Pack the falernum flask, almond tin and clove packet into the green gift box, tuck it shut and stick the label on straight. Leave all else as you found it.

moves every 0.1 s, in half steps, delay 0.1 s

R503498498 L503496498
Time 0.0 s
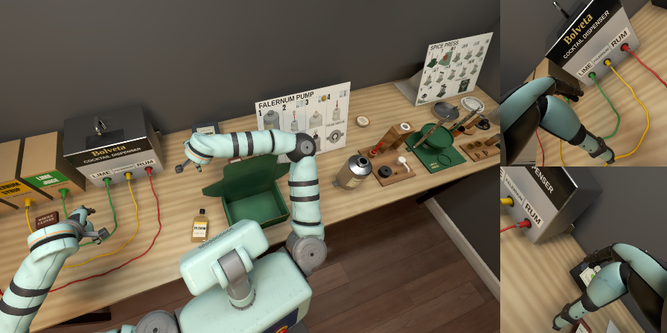C560 R460679364500600500453500588081t513490603i518589604m503590605e546644351 L395678304500600500548500412081t513510603i518411604m503410605e378667223

R503492498 L503492498
R505478497501500502500e501480492 L505480497501500502500e502482499
R505464497e503462483 L505466497e505464494
R507452493e502452482 L505452494e507456495
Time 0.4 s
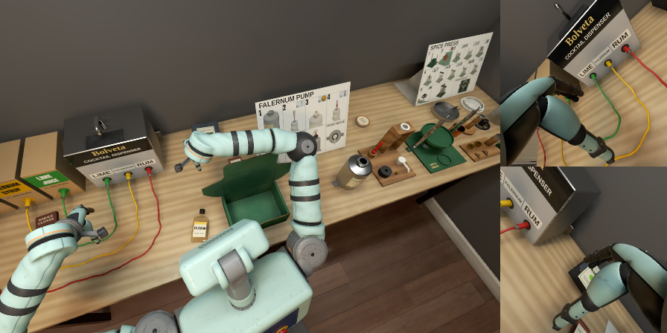C560 R460676364500600500453500588081t513490603i518589604m503590605e546642351 L395675304500600500548500412081t513510603i518411604m503410605e378666222

R505448494e499450481 L505446494e504454499
R502444499e498446480 L503444498e507448500
R501454502e499454484 L503454500e506454498
R504462502e500458486 L503460500e506458498
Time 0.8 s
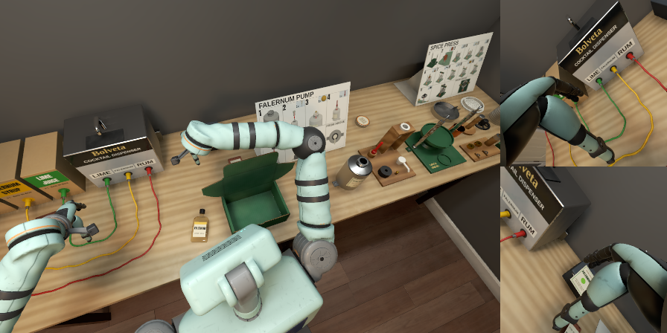C560 R461664363500600500453500588081t513490603i518589604m503590605e547630345 L395663302500600500548500412081t513510603i518411604m503410605e380654221

R503464500e499460488 L503462500e505462497
R502460499e498458487 L503456500503500500500e504458499
R503456498e498456487 L503454500e506456498
R504458499e498458487 L503458498e506456498
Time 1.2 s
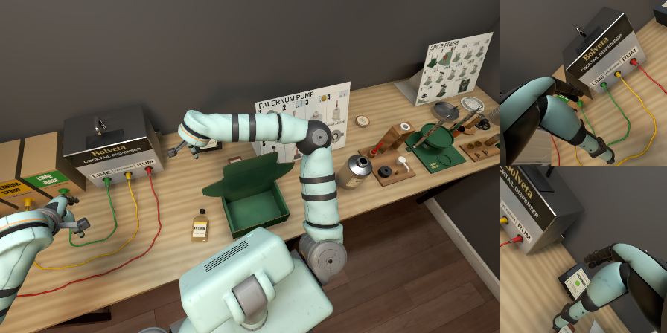C560 R460656363500600500453500588081t513490603i518589604m503590605e547620342 L395654303500600501548501412081t513510603i518411604m503410605e381644219

R503458500e496460488 L504458499e506458501
R501460502e496460488 L501460502e504458502
R501462502e496458488 L501460502498500501500e506456501
R503460500e496458488 L503458500e506454501
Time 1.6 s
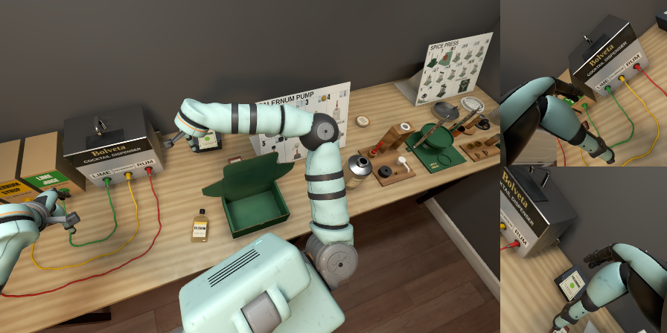C560 R460646363500600500453500588081t513490603i518589604m503590605e547607338 L395645303500600500547500412081t513510603i518411604m503410605e383632218

R503460500e495460489 L503458500500500500500e506456501
R503468500e496464491 L503466500e504460499
R504480502500500500500e497472495 L503478500500500500500e502470499
Re496486498 L501492502e501486502
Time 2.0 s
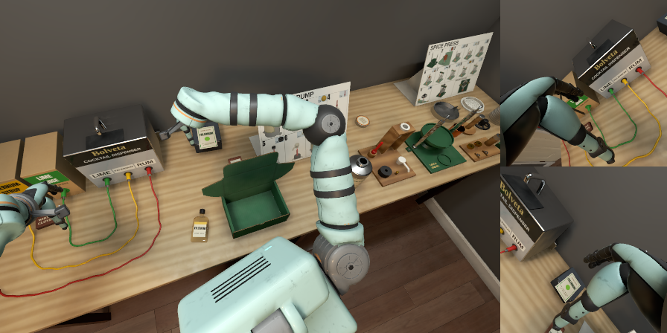C560 R460640364500600500453500588081t513490603i518589604m503590605e547600336 L395638303500600500547500412081t513510603i518411604m503410605e384624218

R501498502 Le501496504
hold
hold
R505494497
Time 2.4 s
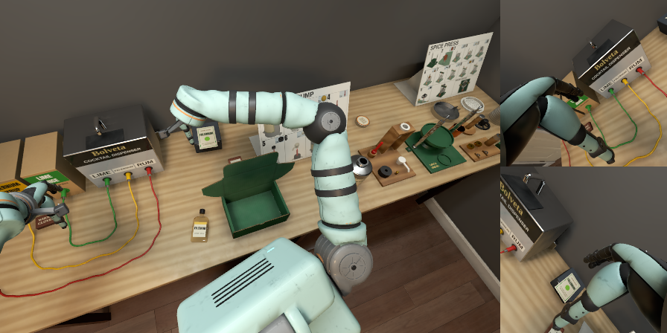C560 R460640364500600500453500588081t513490603i518589604m503590605e546598336 L395638304500600500548500412081t513510603i518411604m503410605e384623217

hold
R505496497498500501500
R505500494492504506500 L504494499
R506504491482506513500e513508508
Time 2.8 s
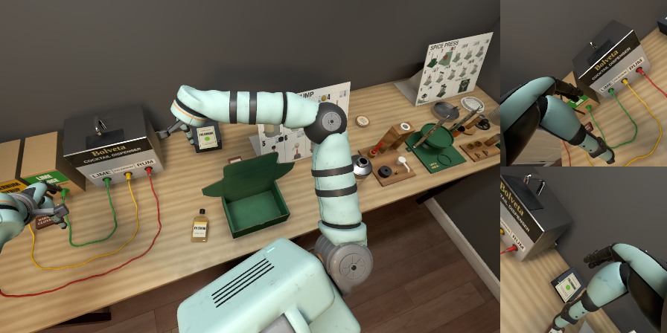C560 R460640363498600497454502589081t513490603i518589604m503590605e547599336 L395638303500600500548500412081t513510603i518411604m503410605e384622217

R508506487473510521500e524510510
R510506483463516528500e534514513
R513504476452520533500e542518515
R515496472443526540500e552520515
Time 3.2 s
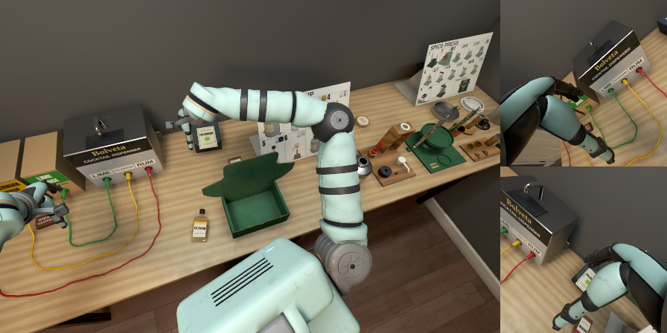C560 R461642359477593472462518591081t513490603i518589604m503590605e555601339 L395638304500600500548500412081t513510603i518411604m503410605e384623218

R515488472432532545500e560526516
R519474475421540550500e568528514
R525460483412548552500e573532510
R533446494402554551500e581536504
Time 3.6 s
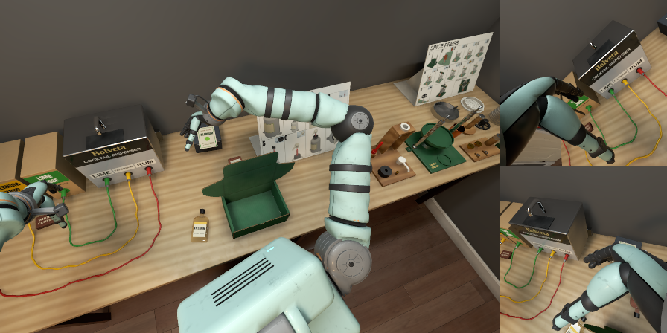C560 R463636353435550442475558578081t513490603i518589604m503590605e570607341 L395638304500600500548500412081t513510603i518411604m503410605e384623218

R544434511391558554500e585534497
R556428532384562554500e590536489
R573428552376566553500e590534479
R590438569370566552500e590532469
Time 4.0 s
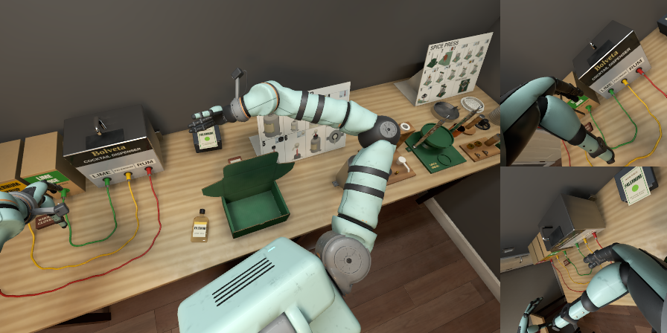C560 R474619360407474474468593520081t513490603i518589604m503590605e590614338 L395638304500600500548500412081t513510603i518411604m503410605e384622217

R606454582367568554500
R621476586365568555500
R633502583365566555500
R641526572368564555500
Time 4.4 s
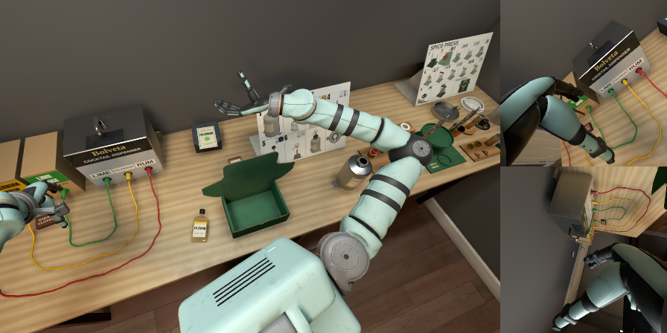C560 R496613380428454552433566465081t513490603i518589604m503590605e605618331 L395638304500600500548500412081t513510603i518411604m503410605e384623218

R641550555371564556500
R634568535377562554500
R626580512384560554500
R611586491391560554500
